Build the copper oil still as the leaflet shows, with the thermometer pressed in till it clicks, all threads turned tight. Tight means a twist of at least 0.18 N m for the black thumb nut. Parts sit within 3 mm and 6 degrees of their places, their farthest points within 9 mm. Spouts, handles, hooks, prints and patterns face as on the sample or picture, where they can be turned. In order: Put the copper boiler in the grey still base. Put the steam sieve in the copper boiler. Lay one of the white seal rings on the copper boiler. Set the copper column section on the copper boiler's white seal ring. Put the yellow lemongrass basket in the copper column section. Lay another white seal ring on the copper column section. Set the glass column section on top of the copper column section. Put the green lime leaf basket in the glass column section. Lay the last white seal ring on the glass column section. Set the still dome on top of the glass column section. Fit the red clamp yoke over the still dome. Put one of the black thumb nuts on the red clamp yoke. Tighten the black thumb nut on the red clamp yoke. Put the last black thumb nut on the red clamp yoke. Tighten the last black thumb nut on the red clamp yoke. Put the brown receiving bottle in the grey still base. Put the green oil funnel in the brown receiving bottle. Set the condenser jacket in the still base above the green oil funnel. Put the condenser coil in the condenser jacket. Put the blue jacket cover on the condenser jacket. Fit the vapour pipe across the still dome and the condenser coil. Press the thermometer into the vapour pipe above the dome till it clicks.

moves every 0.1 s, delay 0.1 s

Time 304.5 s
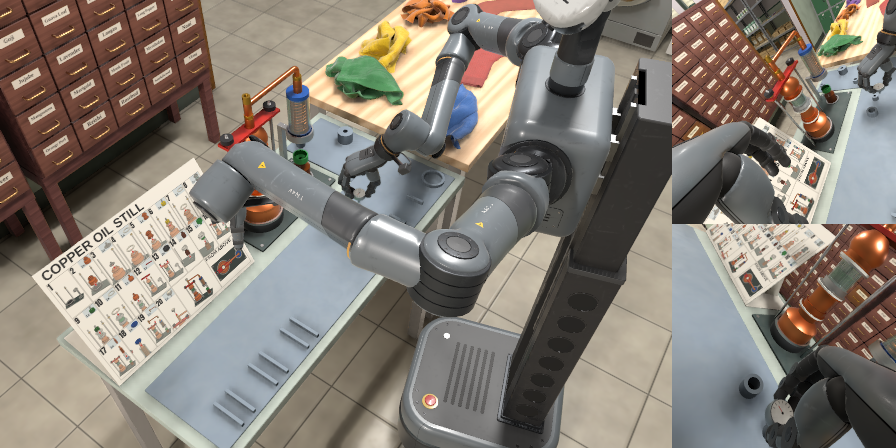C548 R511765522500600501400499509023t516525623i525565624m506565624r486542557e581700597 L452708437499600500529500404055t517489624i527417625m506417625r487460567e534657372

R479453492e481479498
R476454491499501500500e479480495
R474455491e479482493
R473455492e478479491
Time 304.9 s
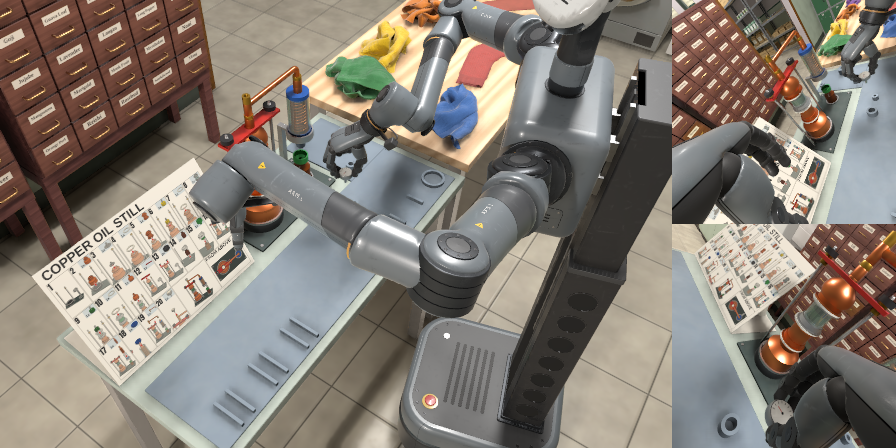C548 R501745518500600500400500510023t516525623i525565624m506564624r486542557e572691595 L452708437499600500529500404055t517489624i527417625m506417625r487460567e534657372

R474455493500501500500
R475455494
R475454495499501500500
R475453497
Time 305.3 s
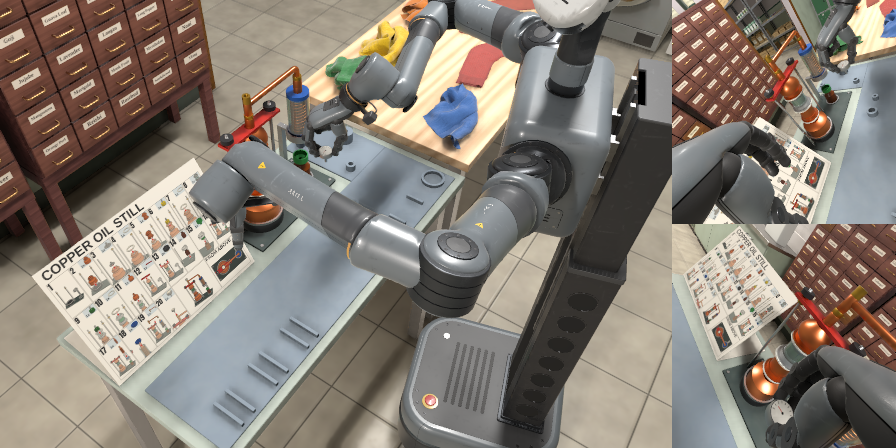C548 R489724515500600499401500511023t516525623i525565624m506564624r486542557e563682591 L452708437499600500529500404055t517489624i527417625m506417625r487460567e534657372

R475453498e485478489
R475454498500501501500e486476488
R474454499 Le500500500
R473455500499501500500
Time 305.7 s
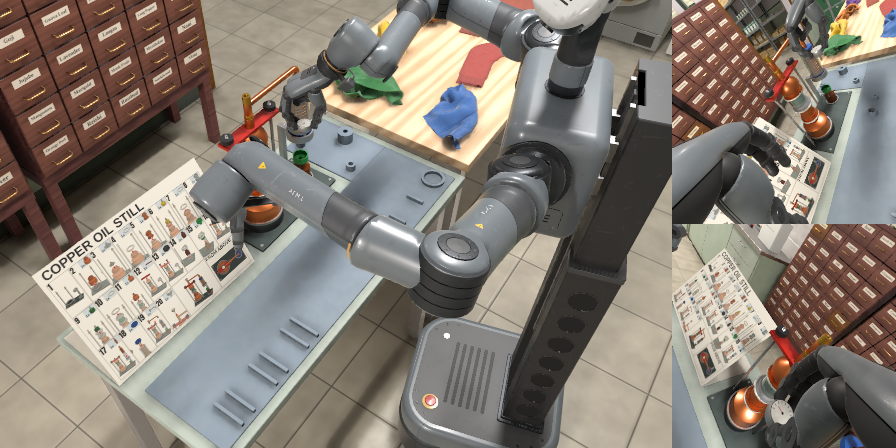C548 R478704514500600499401500512023t516525623i525565624m506564624r486542557e557672585 L452708437499600500529500404055t517489624i527417625m506417625r487460567e534657372

R470456502
R467462506
R463465509
R459473513
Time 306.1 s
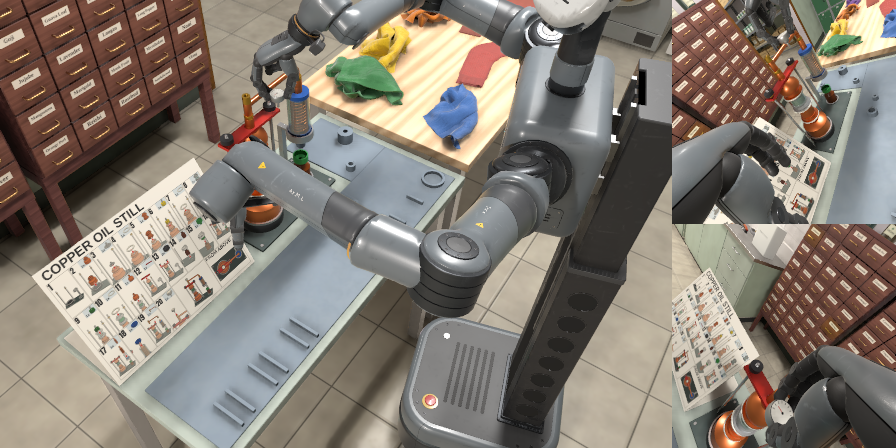C548 R463686516501600497401501513023t516525623i525565624m506564624r486542557e550664576 L452708437499600500529500404055t517489624i527417625m506417625r487460567e534657372

R460483515
R472498511
R485509506
R494510504
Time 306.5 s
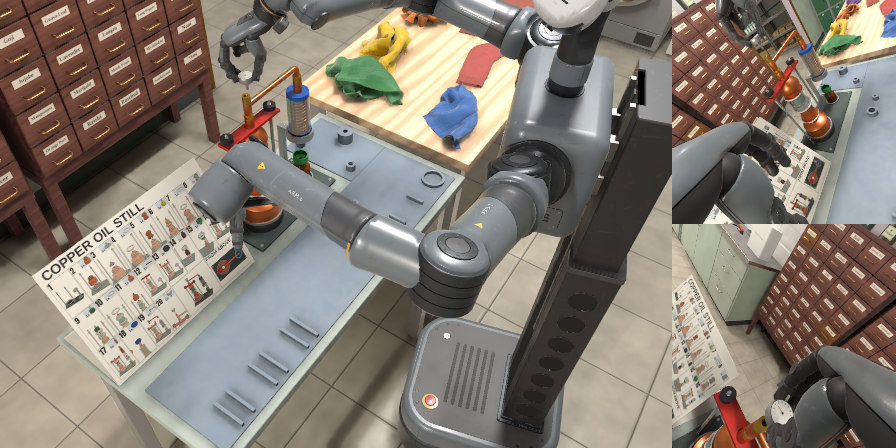C548 R450684521501600497401501513023t516525623i525565624m506564624r486542557e546663570 L451708437499600500529500404055t517489624i527417625m506417625r487460567e534657372

R499505502
hold
R500500500
hold
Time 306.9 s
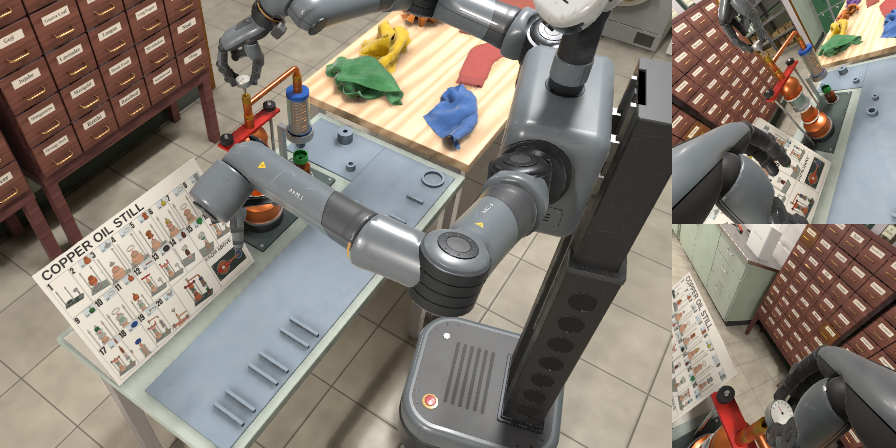C548 R450685521500600497401500513023t516525623i525565624m506564624r486542557e546664570 L452708437499600500529500404055t517489624i527417625m506417625r487460567e534657372

hold
R501500500500501500500
R501502500500505501500t507539483
R501504500499508501500
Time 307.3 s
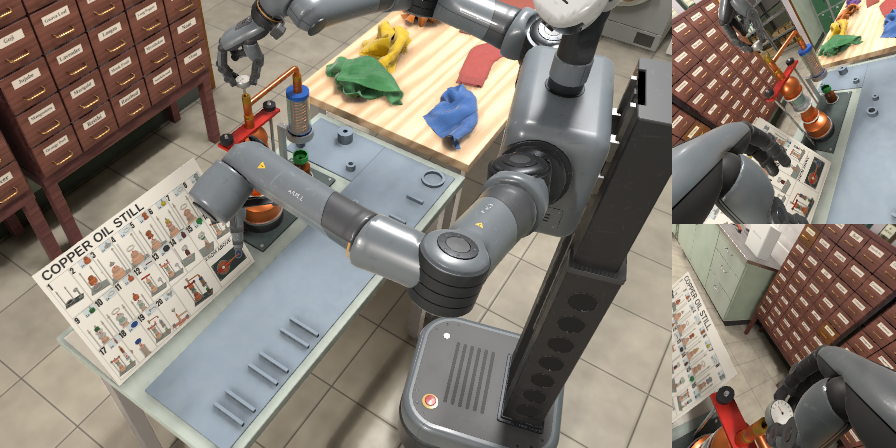C548 R450685521500600497401500515023t516525623i525565624m506564624r486542557e546664570 L452708437499600500529500404055t517489624i527417625m506417625r487460567e534657372

R501505500499506500500
R501505500
R501506500
R500506500
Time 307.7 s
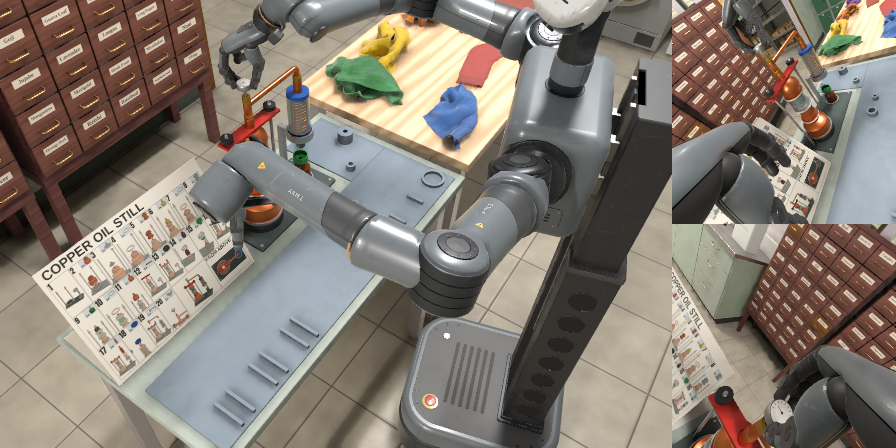C548 R450688521499600497402500521023t518525623i525566624m506564624r486542557e546665570 L452708437499600500529500404055t517489624i527417625m506417625r487460567e534657372

R500506500
R500505500
R500504500t504538484m500482492
hold
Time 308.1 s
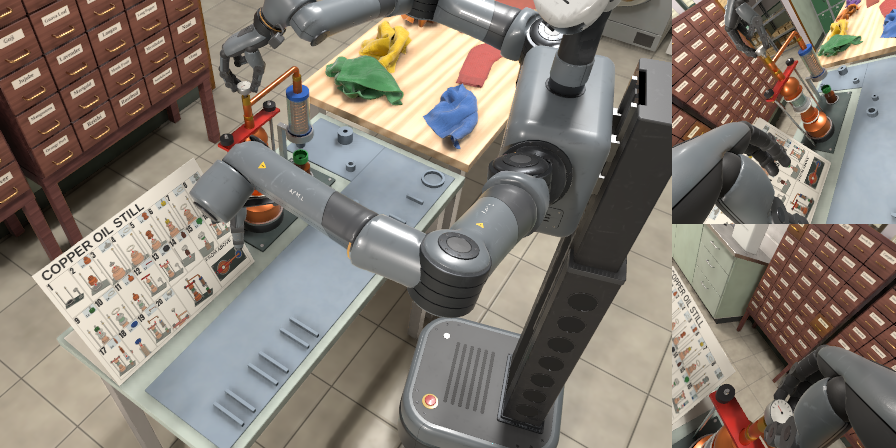C548 R450689521499600497402500521023t518525623i525565624m506564624r486542557e546666570 L452708437499600500529500404055t517489624i527417625m506417625r487460567e534657372

hold
hold
R500503500
R500505500
R500507500
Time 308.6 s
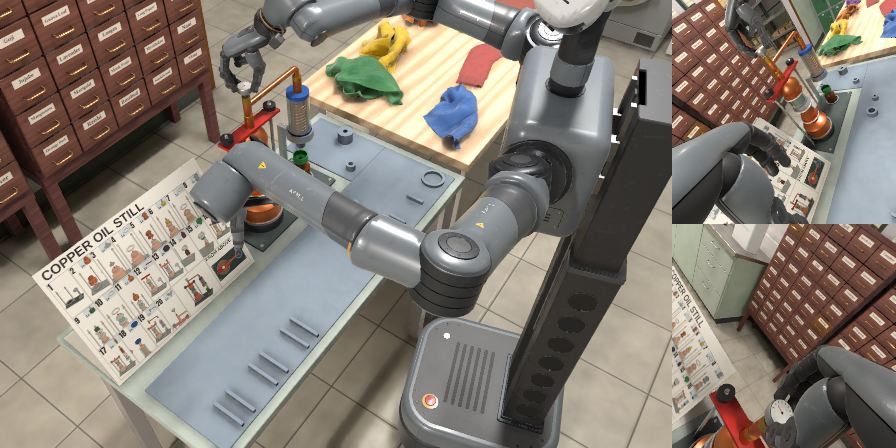C548 R450689521499600497402499521023t518525623i525565624m506564624r486542557e546666570 L452708437499600500529500404055t517489624i527417625m506417625r487460567e534657372

R500509501
R499511501
R499512501
R500512501e501501502
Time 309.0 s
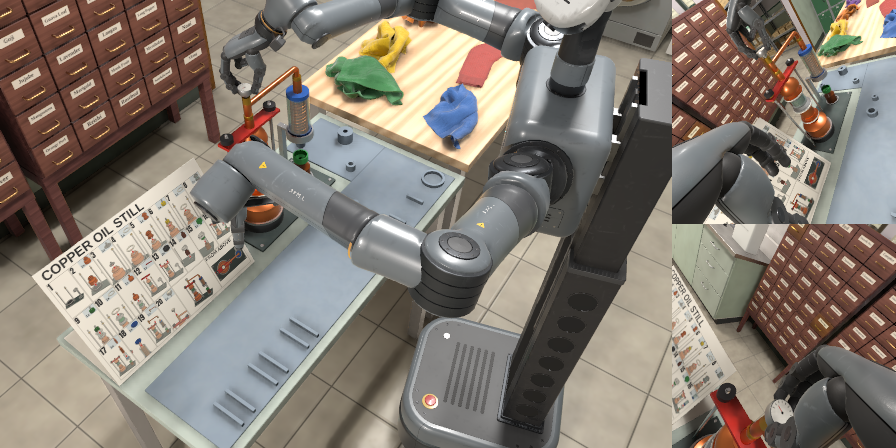C548 R450690521498600497402499521023t518525623i525565624m506564624r486542557e546667571 L452708437499600500529500404055t517489624i527417625m506417625r487460567e534657372

R500514501
R499516501
R499518501
R499519501
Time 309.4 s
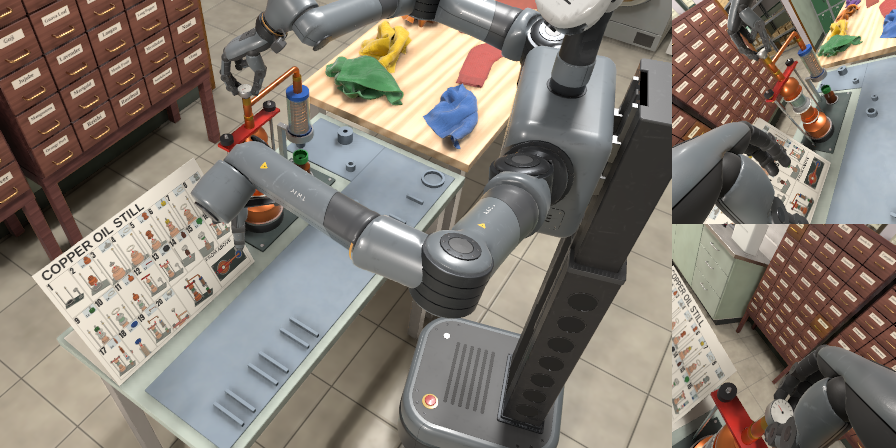C548 R451691521497600497402498521023t518526623i525566624m506564624r486542557e546667571 L452707437499600500529500404055t517489624i527417625m506417625r487460567e534657372

hold
hold
hold
R499509501
R499500501
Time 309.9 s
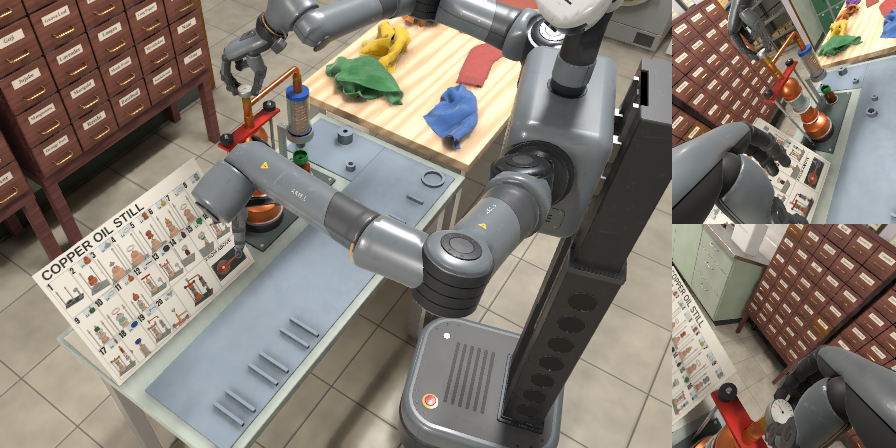C548 R451691521498600497402499521023t518526623i525566624m506564624r486542557e546667571 L452708437499600500529500404055t517489624i527417625m506417625r487460567e534657372

R498498501
R499497501
R501497500
Rm500481491
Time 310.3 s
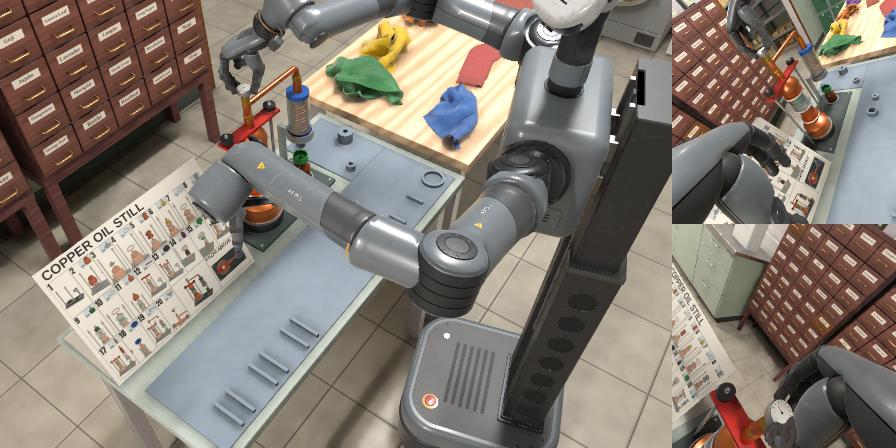C548 R450690521499600497402500521023t518526623i525566624m506564624r486542557e546666570 L451708437499600500529500404055t517489624i527417625m506417625r487460567e534657372

hold
hold
hold
hold
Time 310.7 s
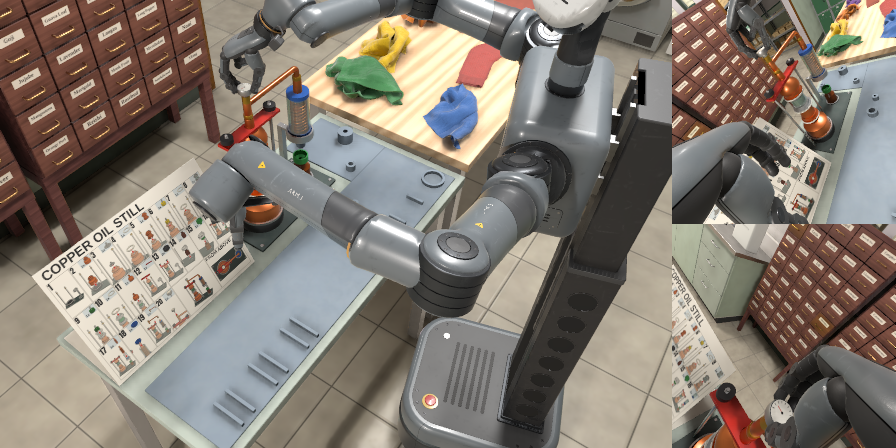C548 R450690521499600497402500521023t518526623i525566624m506564624r486542557e546666570 L452708437499600500529500404055t517489624i527417625m506417625r487460567e534657372

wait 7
R500501500
R500503500
hold
hold
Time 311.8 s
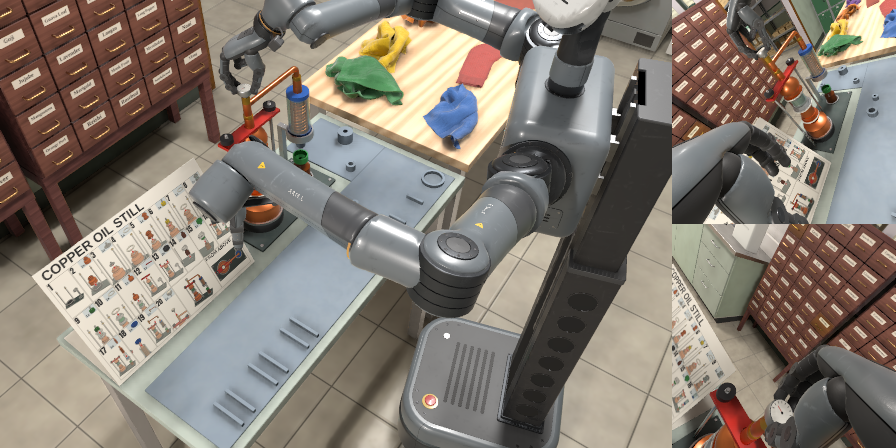C548 R450690521499600497402500521023t518526623i525566624m506564624r486542557e546666571 L452708437499600500529500404055t517489624i527417625m506417625r487460567e534657372

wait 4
Rt502524492i499488496m500488495
Rt500504499i500498499m500498499
Rt500499500i500501500m500501500
Rt500499500i500501500m500501500
Rt500499500i500502500m500502500
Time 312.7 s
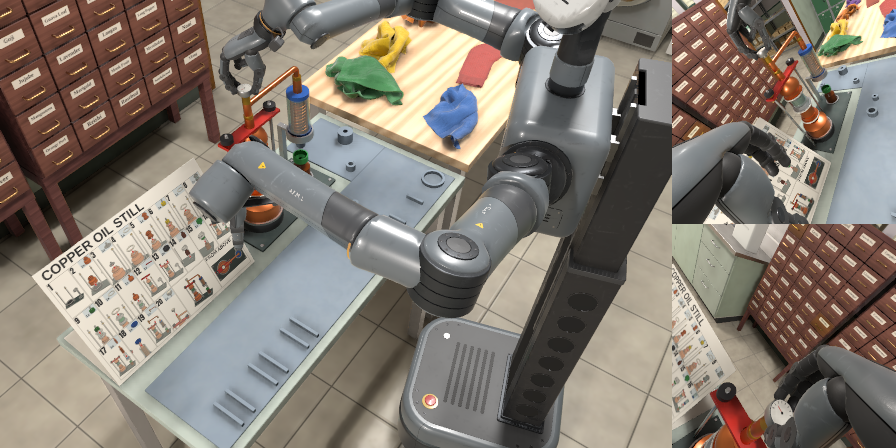C548 R450690521499600497402500521027t518523623i525567624m506566624r486542557e546666571 L452708437499600500529500404055t517489624i527417625m506417625r487460567e534657372

Rt500498500i500502500m500502500
Rt500496500i501506500m500507500r500499503
Rm500507500r500498506
Rt499499500i500503500m500504500r500498507
Rr500499506
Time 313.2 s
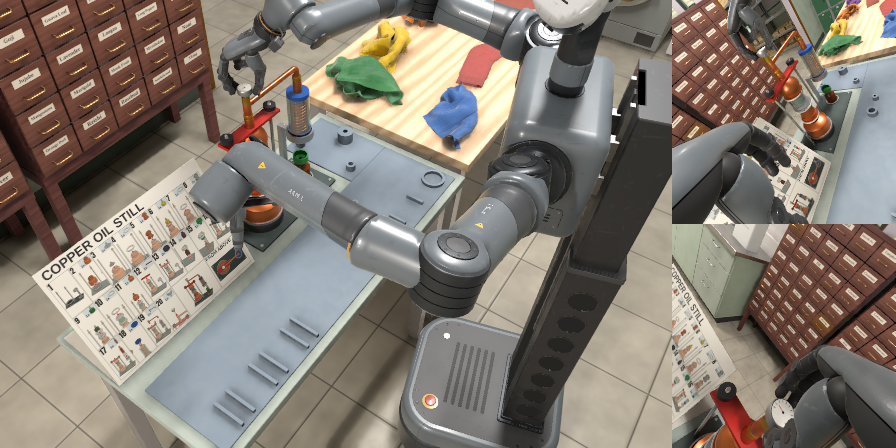C548 R450691521499600497402500521037t517520623i526573624m506573624r487541561e546666571 L452708437499600500529500404055t517489624i527417625m506417625r487460567e534657372

R501497500i500499500r500500504
R501491500t500501500r500500503
R500487500
R500487500
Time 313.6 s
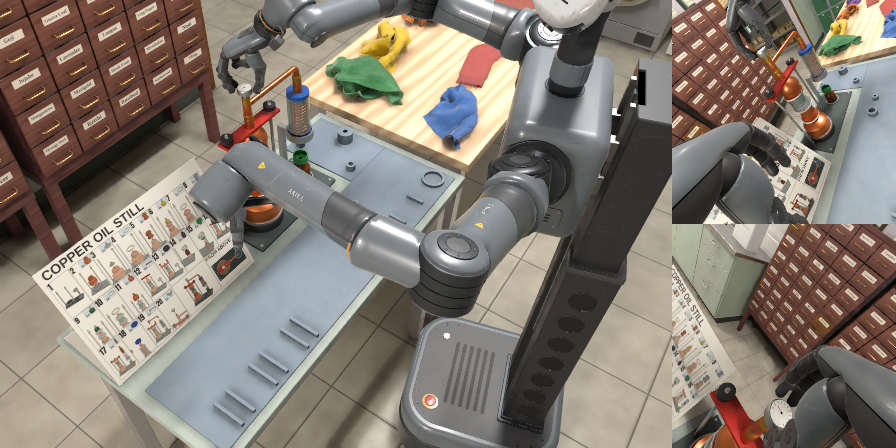C548 R450688521499600497402500521036t517520623i526572624m506573624r487540566e546665570 L452708437499600500529500404055t517489624i527417625m506417625r487460567e534657372

R500490499
R500495500
hold
hold
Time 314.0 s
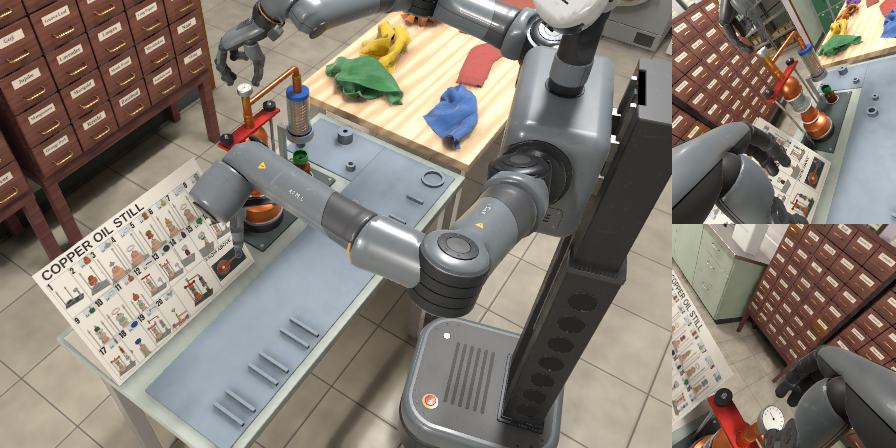C548 R450685521499600497402500521035t517521623i526572624m506573624r487540566e546664569 L452708437499600500529500404055t517489624i527417625m506417625r487460567e534657372

R500500500
R503497502
R511489506
R521484512500499500500
R532483519500495500500e522494528
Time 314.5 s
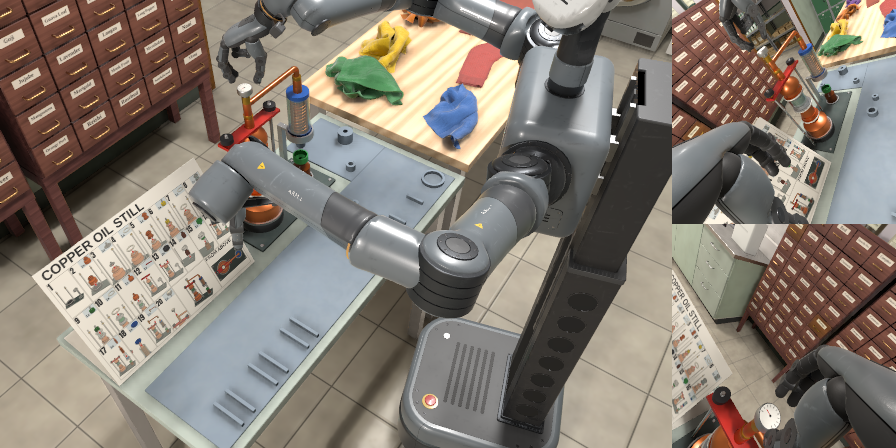C548 R453682523499600497402500521035t517521623i526572624m506573624r487540566e549663574 L451708437499600500529500404055t517489624i527417625m506417625r487460567e534657372

R539486526500492500500e530496535
R540494531500490499500
R538502534501490499500
R536508535501489499500
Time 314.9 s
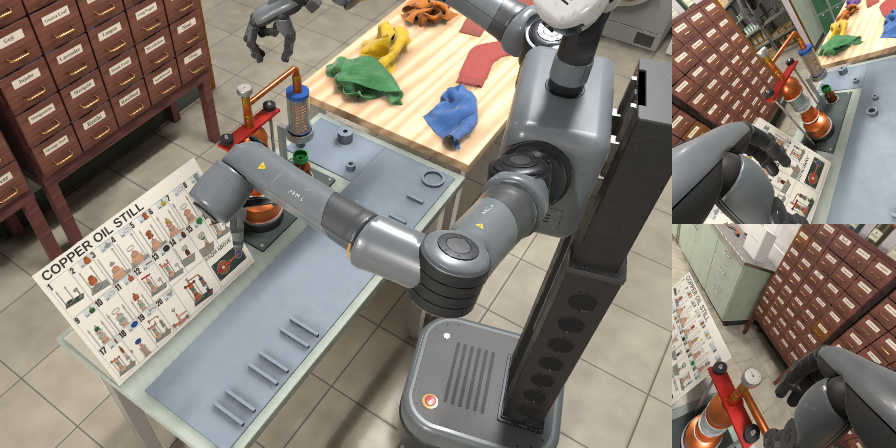C548 R470678535499600497400499509035t517521623i526572624m506573624r487540566e563664589 L452708437499600500529500404055t517489624i527417625m506417625r487460567e534657372

R534512535500489499500
R534514536500489499500
R534515537501489499500e550503522
R534517536501489500500e552499517
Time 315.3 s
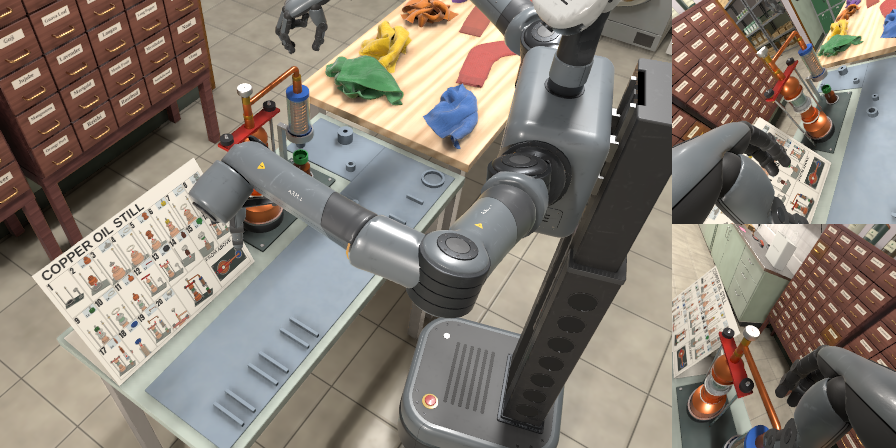C548 R485683551500600498400499493035t517521623i526572624m506573624r487540566e584667601 L452708437499600500529500404055t517489624i527417625m506417625r487460567e534657372

R535518533500489500500
R536518530500490499500
R538517527501490499500
R542517523501489499500
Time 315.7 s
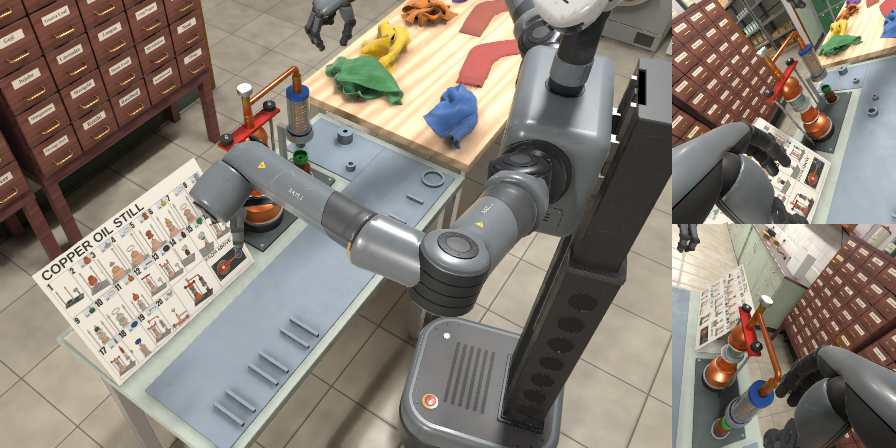C548 R498690564499600499402499478035t517521623i526572624m506573624r487540566e602666605 L452708437499600500529500404055t517489624i527417625m506417625r487460567e534657372

R544517518500489500500
R546516513500490500500
R547516509501490499500
R548515505501490499500e543470468
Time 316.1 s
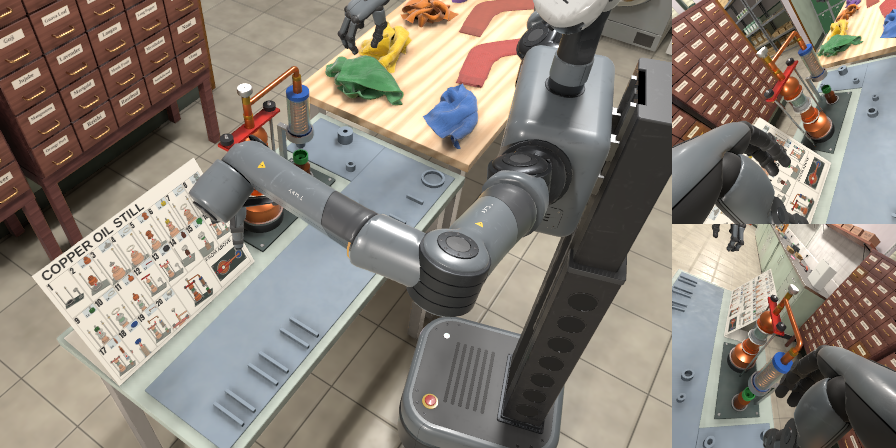C548 R520699573499600500408500461035t517521623i526572624m506573624r487540566e633649595 L452708437499600500529500404055t517489624i527417625m506417625r487460567e534657372

R548514502500492500500
R547514501500495500500
R543513502e531485465
R533510501e517479465
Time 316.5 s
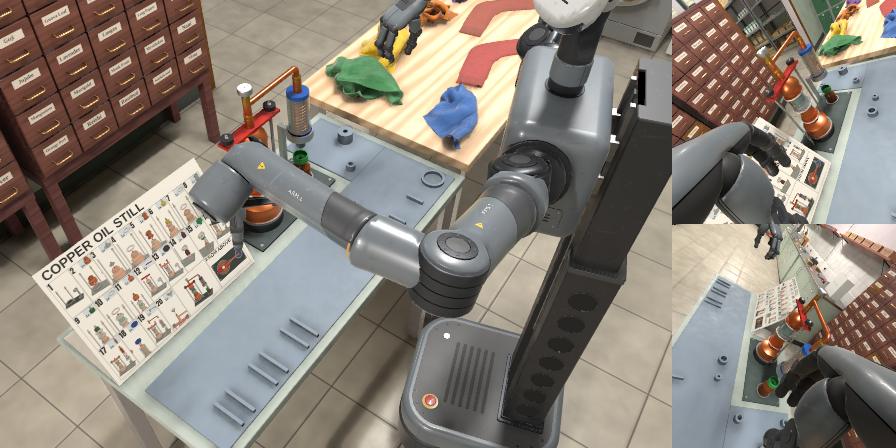C548 R541706574499600501412499452035t517521623i526572624m506573624r487540566e650640579 L452708437499600500529500404055t517489624i527417625m506417625r487460567e534657372

R522507500e503475469
R510503500e499485483
R502501500e498495495
hold
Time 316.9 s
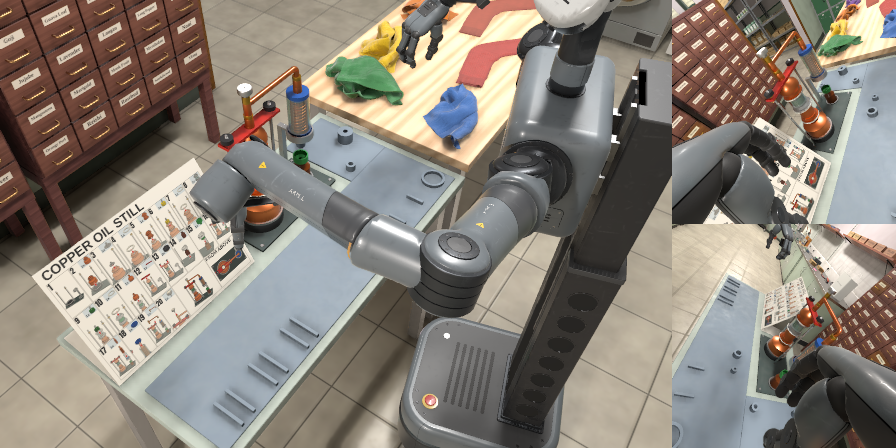C548 R549708574499600501413500452035t517521623i526572624m506573624r487540566e651633570 L452708437499600500529500404055t517489624i527417625m506417625r487460567e534657372

R501500501
hold
hold
hold
